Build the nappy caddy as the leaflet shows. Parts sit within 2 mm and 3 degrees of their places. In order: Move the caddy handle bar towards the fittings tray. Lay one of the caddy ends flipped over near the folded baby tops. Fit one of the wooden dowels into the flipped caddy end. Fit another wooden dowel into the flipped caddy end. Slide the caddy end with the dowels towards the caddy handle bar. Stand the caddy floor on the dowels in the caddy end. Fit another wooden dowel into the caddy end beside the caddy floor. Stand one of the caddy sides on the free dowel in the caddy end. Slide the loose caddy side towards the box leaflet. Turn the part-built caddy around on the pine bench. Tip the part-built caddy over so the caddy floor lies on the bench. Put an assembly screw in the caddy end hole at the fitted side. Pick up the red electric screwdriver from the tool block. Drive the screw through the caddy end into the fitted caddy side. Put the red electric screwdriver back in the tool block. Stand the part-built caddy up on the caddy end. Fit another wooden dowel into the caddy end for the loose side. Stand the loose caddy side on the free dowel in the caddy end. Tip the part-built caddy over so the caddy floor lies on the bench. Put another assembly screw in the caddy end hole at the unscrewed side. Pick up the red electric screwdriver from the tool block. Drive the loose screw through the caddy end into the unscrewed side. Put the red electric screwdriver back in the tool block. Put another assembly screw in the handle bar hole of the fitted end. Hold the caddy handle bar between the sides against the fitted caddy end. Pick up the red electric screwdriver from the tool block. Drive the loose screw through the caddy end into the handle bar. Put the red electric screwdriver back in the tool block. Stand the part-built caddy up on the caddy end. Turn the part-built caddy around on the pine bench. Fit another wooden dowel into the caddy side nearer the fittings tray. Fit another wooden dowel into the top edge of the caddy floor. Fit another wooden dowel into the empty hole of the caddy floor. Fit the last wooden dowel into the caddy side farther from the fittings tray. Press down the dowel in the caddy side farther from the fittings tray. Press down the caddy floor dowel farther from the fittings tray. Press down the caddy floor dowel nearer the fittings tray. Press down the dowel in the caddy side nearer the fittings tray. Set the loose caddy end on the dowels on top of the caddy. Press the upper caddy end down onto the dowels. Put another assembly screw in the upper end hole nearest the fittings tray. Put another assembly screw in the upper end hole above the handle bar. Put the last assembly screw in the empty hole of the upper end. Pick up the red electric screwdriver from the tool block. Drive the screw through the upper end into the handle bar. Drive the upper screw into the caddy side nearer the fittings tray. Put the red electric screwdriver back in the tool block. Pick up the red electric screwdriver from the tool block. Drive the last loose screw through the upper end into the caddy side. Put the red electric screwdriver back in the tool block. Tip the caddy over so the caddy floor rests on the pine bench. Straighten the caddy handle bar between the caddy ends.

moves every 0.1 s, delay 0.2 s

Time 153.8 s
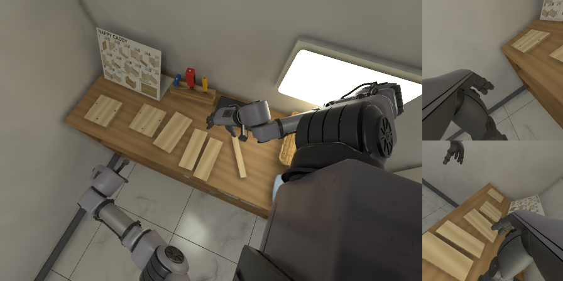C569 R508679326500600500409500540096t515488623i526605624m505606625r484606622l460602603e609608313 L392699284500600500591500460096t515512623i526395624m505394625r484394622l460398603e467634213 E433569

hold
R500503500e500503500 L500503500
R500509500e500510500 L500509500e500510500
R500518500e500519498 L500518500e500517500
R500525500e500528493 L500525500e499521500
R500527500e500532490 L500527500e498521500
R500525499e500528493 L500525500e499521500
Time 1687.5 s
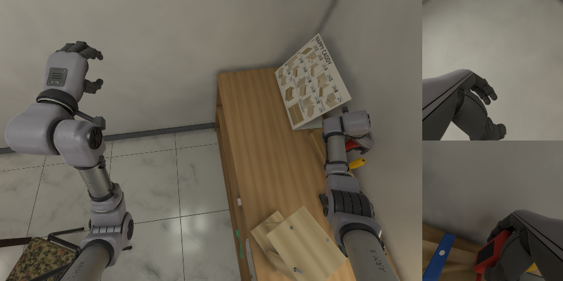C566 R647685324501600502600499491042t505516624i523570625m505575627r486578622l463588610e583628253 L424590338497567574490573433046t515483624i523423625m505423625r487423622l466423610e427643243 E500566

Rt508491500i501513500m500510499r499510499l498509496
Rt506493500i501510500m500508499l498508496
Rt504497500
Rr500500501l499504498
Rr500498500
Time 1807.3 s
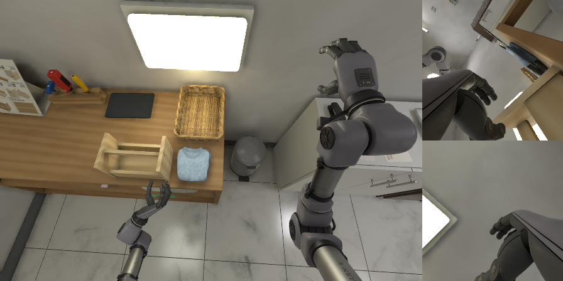C566 R571591336505567574492427567078t515501625i525593625m505594625r485594622l462593608e564643240 L440694281504472596401509507047t515484624i523422625m505422625r486422622l465422609e427650180 E500566

L486470475487500481500
L488468484487499480500
L489466493486498479500
L490465503485496478500
L490465512484495477500
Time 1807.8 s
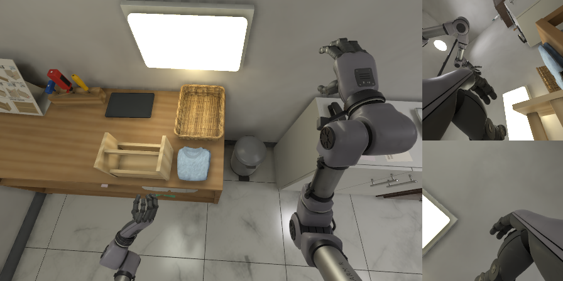C566 R571591336505567574492427567078t515501625i525593625m505594625r485594622l462593608e564643240 L432680269499496600409541500048t515485624i523422625m505422625r486422622l465422609e421640159 E500566

L489467521483494477500
L489470529483493477500
L489475534483492479500
L489479537484491480500
L489484536485491483500
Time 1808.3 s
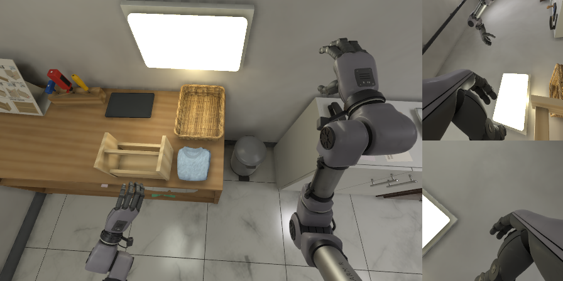C566 R571591336505567574492427567078t515501625i525593625m505594625r485594622l462593608e564643240 L427665278494529596433570475048t515485624i523422625m505422625r486422622l465422609e417636154 E500566

L490488533487491486500
L492493526490492490500
L494496520492494493500
L496497516494495495500
L496497514495496496500
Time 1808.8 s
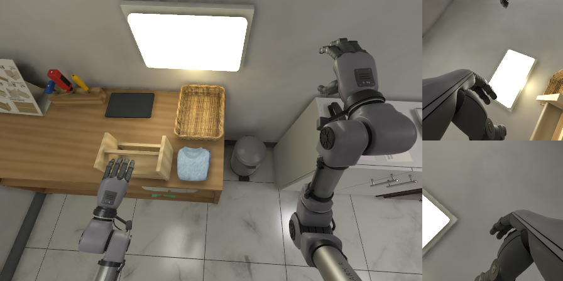C566 R571591336505567574492427567078t515501625i525593625m505594625r485594622l462593608e564643240 L422659294492552585457575450048t515485624i523422625m505422625r486422622l465422609e417641162 E500566

L496497514495496496500
L496498513495497496500
L496498513495496496500
L496498512495496496500
L496498512494496496500
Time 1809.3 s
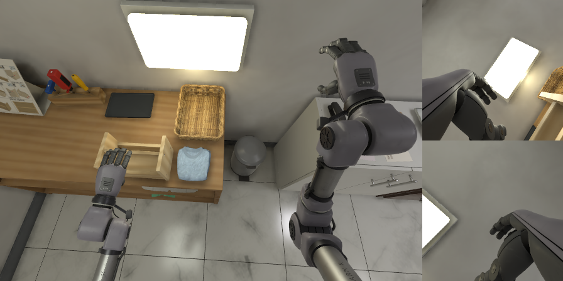C566 R571591336505567574492427567078t515501625i525593625m505594625r485594622l462593608e564643240 L420658300491561579466573440048t515485624i523422625m505422625r486422622l465422609e417644169 E500566

L496498513494496496500
L494498518492495495500
L492498523489493493500
L491497527486491492500
L490498528484490492500
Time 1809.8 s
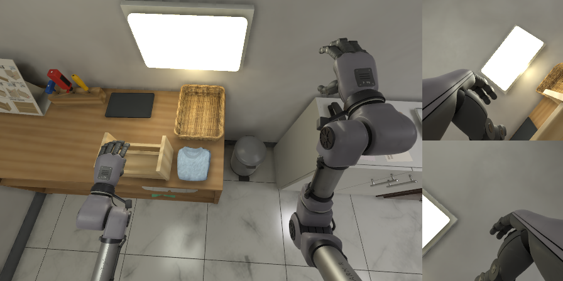C566 R571591336505567574492427567078t515501625i525593625m505594625r485594622l462593608e564643240 L417658308490571570477567429048t515485624i523422625m505422625r486422622l465422609e418648179 E500566

L491499527483491493500
L491499526481491493500
L493499523480492494500
L495501520479493495500
L496504516477495496500
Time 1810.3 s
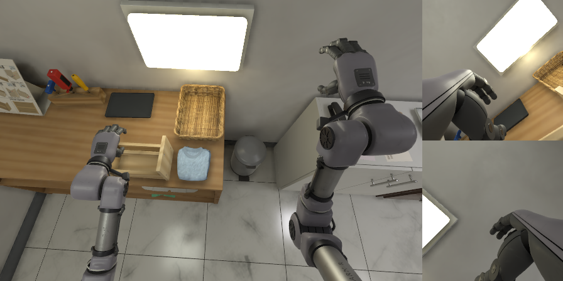C566 R571591336505567574492427567078t515501625i525593625m505594625r485594622l462593608e564643240 L413658321492589544498544410048t515485624i523422625m505422625r486422622l465422609e419652204 E500566

L498507513474497496500
L500513505472500497500
L501519499470503497500
L502527491471506498500
L502531486475508498500
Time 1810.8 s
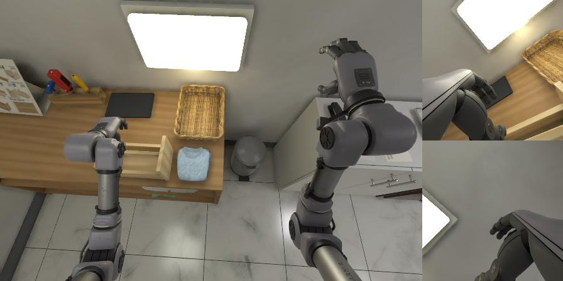C566 R571591336505567574492427567078t515501625i525593625m505594625r485594622l462593608e564643240 L412662325496600501504502400048t515485624i523422625m505422625r486422622l465422609e422648230 E500566

L503531484481508498500
L502525486487506498500
L501514492493503499500
L500505497497501500500
hold
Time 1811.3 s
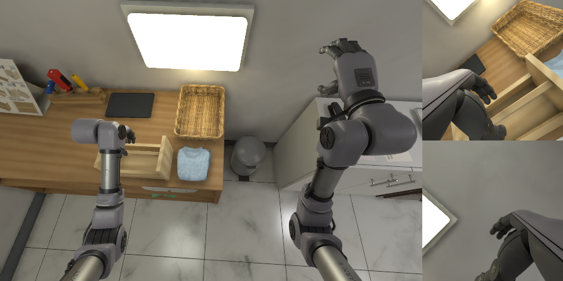C566 R571591336505567574492427567078t515501625i525593625m505594625r485594622l462593608e564643240 L413676318497594467492467406048t515485624i523422625m505422625r486421622l465422609e423646235 E500566

hold
Lt500496500i500503500m500504500r500503500l501503500
Lt501495500i500502500m500501500r500504500
Lt502480497i499510499m500505499
Lt500499500i500502500m500501500
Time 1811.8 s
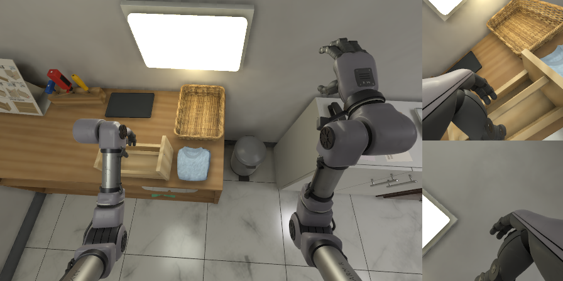C566 R571591336505567574492427567078t515501625i525593625m505594625r485594622l462593608e564643240 L413676317497594466492466406044t515482624i523423625m505424625r487424622l466424609e423646235 E500566

Lt500492499i500505499m500504499
Lt499508502i500497501m500500501
hold
hold
Lt500503500
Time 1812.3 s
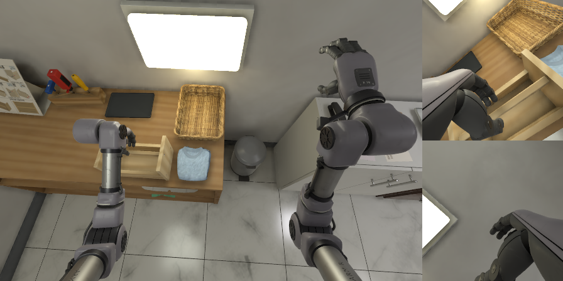C566 R571591336505567574492427567078t515501625i525593625m505594625r485594622l462593608e564643240 L413676317497594466492466406037t515478624i523426625m505426625r487425622l466425609e423646235 E500566

hold
hold
L499508500505500499500
L499516499511500499500
L499522496514500499500
L499521497514500499500
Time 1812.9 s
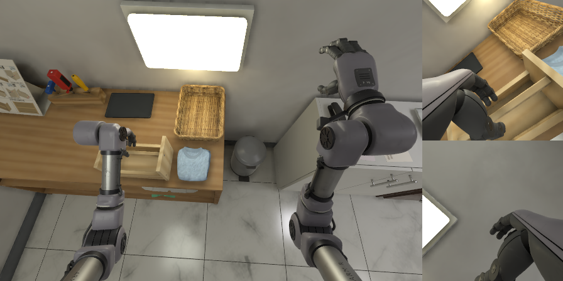C566 R571591336505567574492427567078t515501625i525593625m505594625r485594622l462593608e564643240 L413679318498596473492472404040t515481624i523426626m505426626r487425622l466425609e422647231 E500566

L499518498512499499500
L500514499510499499500
L500508499506500500500
L500503500
hold
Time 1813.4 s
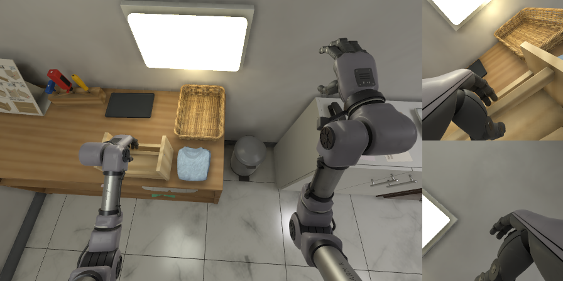C566 R571591336505567574492427568078t515501625i525593625m505594625r485594622l462593608e564643240 L413688317500600491492491401040t515481624i523426626m505426626r487425622l466425609e420650219 E500566

hold
Lt500498500i500503500m500503500r500502500l501503500
Lt500495500i499506500m500506500r500505500l501506500
hold
Lt500496500i499506499m500506499r500505500l501505500
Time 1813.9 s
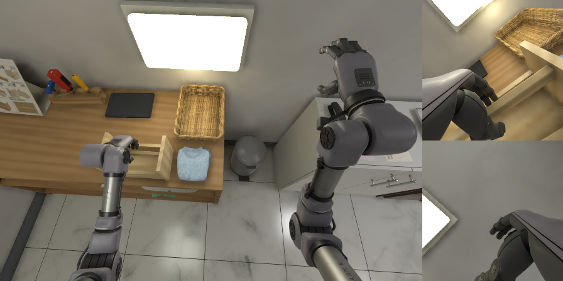C566 R571591336505567574492427567078t515501625i525593625m505594625r485594622l462593608e564643240 L413688317499600491492491401036t515479624i523428626m505428626r487427622l467427609e420650219 E500566

Lt500496500i499506499m500506499r500505500l501505500
Li499506500m500506500r500505500l501505500
Lt500496500m500505500r500505500l501504500
Lt500496500i500504500m500505500r500505500l501504500
Lt500496500i499505500m500505500r500505500l501504500
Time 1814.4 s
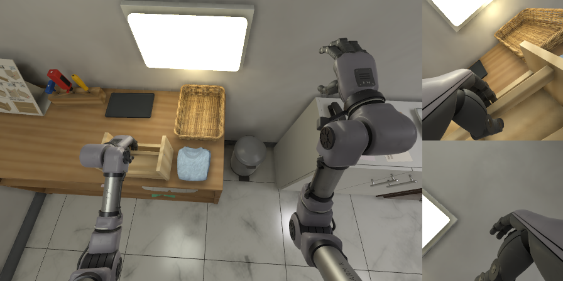C566 R571591336505567574492427567078t515501625i525593625m505594625r485594622l462593608e564643240 L413688317499600491492491401021t515473624i522437625m505437625r488435622l468435609e420650219 E500566

Lt500496500i499505500m500505500r500505500l501504500
Lt500496500i500505500m500499500r500505500l501504500
Lt500495500i500500499m500499499r500505500l501504500
Lt501492498i500506498m500504498r501506500l501505500
Lt503474490i499516494m500510497r500504498l501506500
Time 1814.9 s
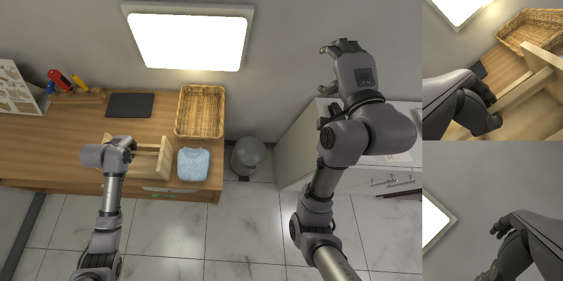C566 R571591336505567574492427567078t515501625i525593625m505594625r485594622l462593608e564643240 L413687318499600491492491401014t515469625i522441626m505439626r488441622l469441609e420650219 E500566

L500501499t506459478i498525489m500514495r501508497
Lt507455473i498526487m500514494r501509496
Lt507455473i498527487m500515494r501507497l500503499
Lm500515493r501508497l500503499
Ll500503499
Ll500502499
hold
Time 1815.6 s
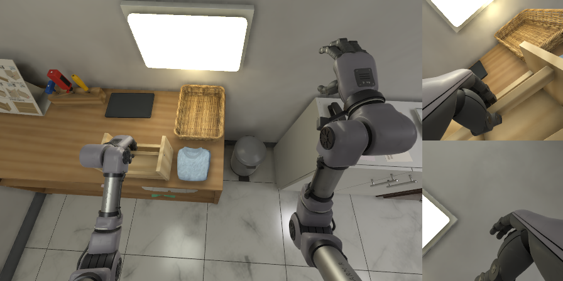C566 R571591336505567574492427567078t515501625i525593625m505594625r485594622l462593608e564643240 L413687317499600491492491401009t515467624i521443626m505443625r488443622l470445609e420650219 E500566

hold
L500501499497499500500
L500501500494499500500l499501500
L500501500490499501500
L501502501488499501500
L501502501487499501500
L500502500487500500500
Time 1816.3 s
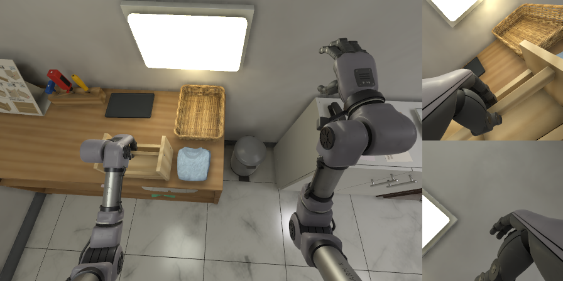C566 R571591336505567574492427567078t515501625i525593625m505594625r485594622l462593608e564643240 L413688318498598481493481402010t515468624i521444625m505443625r488444622l470446609e422649225 E500566

L500503500486500501500t508453472i498525488m500513494r500506498l500501500
L500503500486500501500
L500503500486499501500
L500503498488499500500
L500504497488500500500i498524488r500505498l500501500
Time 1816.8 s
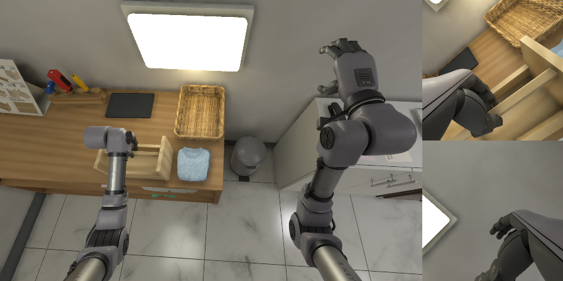C566 R571591336505567574492426567078t515501625i525593625m505594625r485594622l462593608e564643240 L413688318497593464493464407012t515470624i521444625m505442624r488445621l471447609e424647235 E500566

L500504497489500500500
hold
L500503497
Li498523489r500504498l500501500
hold
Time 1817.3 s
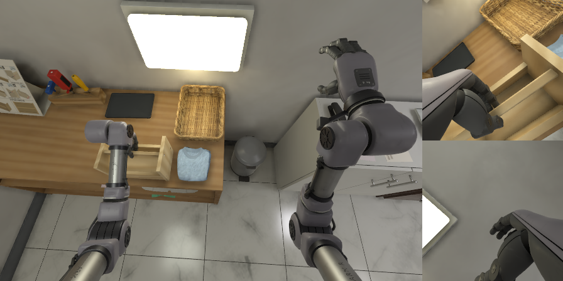C566 R571591336505567574492427567078t515501625i525593625m505594625r485594622l462593608e564643240 L413688318497591458493458410014t515472625i521444625m505442624r488444621l471448609e425645238 E500566

hold
L500504497492499501500
L500504498491499501500t508449471r500504499l500501500
L500504498491500500500
L500505497491500500500
L500505497490499500500
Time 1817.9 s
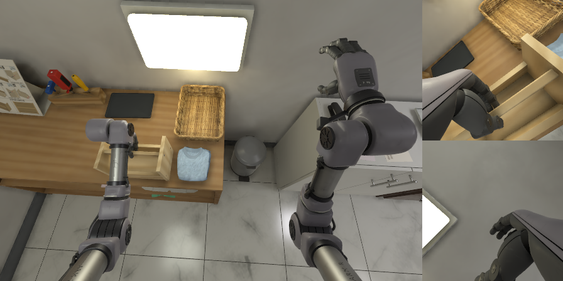C566 R571591336505567574492427567078t515501625i525593625m505594625r485594622l462593608e564643240 L413687318497589456493455411015t515473625i521444625m505442625r488444621l471449609e426644240 E500566

L500505498490499501500m500514495l500501500
hold
hold
hold
L500504496498500500500t504469490i499512495m500507498r500502499
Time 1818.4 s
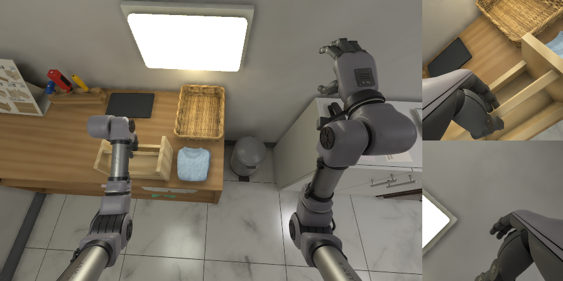C566 R571591336505567574492427567078t515501625i525593625m505594625r485594622l462593608e564643240 L413688318496587451494451413017t515474625i521444625m505442625r488444621l471450609e426643243 E500566

L500502496502500499500t499500500i500501500m500501500r500501500
L500501495504499499500t500501500i500499500m500499500r500499500l500499500
L500501496505499500500t500501500l500498500
L500501496507500500500t500501500i500499500m500498500r500498500
L500501496508500499500t500502500m500498500l500498500
L500501497505500499500t500505499i500496499m500495500r499494500l499495500
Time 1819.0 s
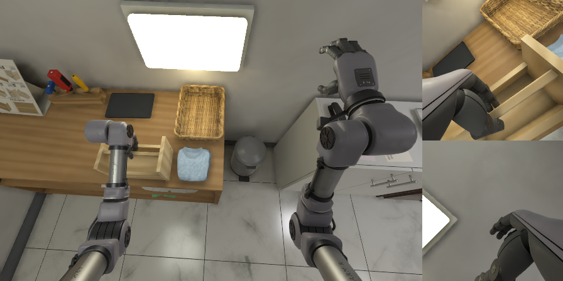C566 R571591336505567574492427567078t515501625i525593625m505594625r485594622l462593608e564643240 L413687318497592460494460409020t514476625i521442626m505441625r488443622l471449609e425646236 E500566

L500501499502500500500t500503499i501490499m500492500r499493499l497488500
L500500500t501504499i501485498m500489500r499487499l496483501
Lt501503500i501485500m500489501r499487500l496481500
Li501493500m500493500l497487500
Lt500501500i500499501m500497500
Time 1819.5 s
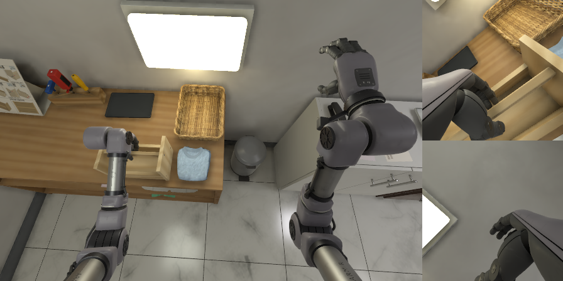C566 R571591336505567574492427567078t515501625i525593625m505594625r485594622l462593608e564643240 L413688317498594466493466406035t515480624i523429624m505431625r487432621l468435609e424647233 E500566

Lt500499500
hold
L500498500
L500487500
L500475500
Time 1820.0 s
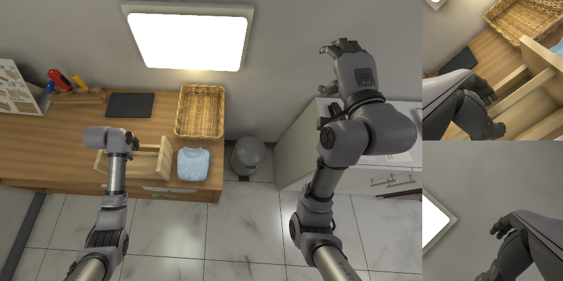C566 R571591336505567574492427567078t515501625i525593625m505594625r485594622l462593608e564643240 L413687317498594466493466406040t515481624i523426625m505426625r487425621l466425609e424647233 E500566

L500472501
L501476500
L501486500
L500495500
hold
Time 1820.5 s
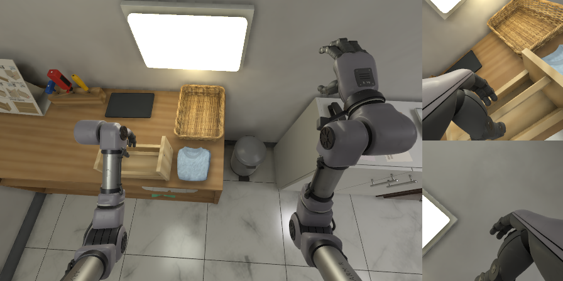C566 R571591336505567574492427567078t515501625i525593625m505594625r485594622l462593608e564643240 L413676317497594466493466406040t515481624i523426625m505426625r487425621l466425609e423646235 E500566

hold
L500509499504500500500
L500517498508500499500
L499523495511499499500
L499524496512499499500
L499521497510499500500
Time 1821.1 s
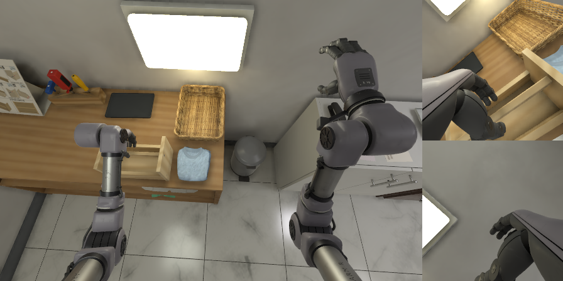C566 R571591336505567574492427567078t515501625i525593625m505594625r485594622l462593608e564643240 L413681317498596472493472404040t515481624i523426625m505426625r487425621l466425609e421648229 E500566

L500515498508500500500
L500508499
hold
hold
hold
